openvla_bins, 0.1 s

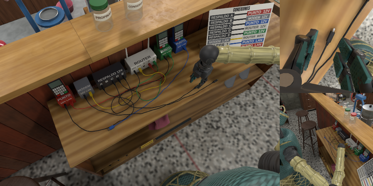R 327 -67 1042, 4 48 88, 67 64 -38, 42. Base. Camera 958, -3 -48 -88

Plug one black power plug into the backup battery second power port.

128 131 128 129 130 132 95 128 128 128
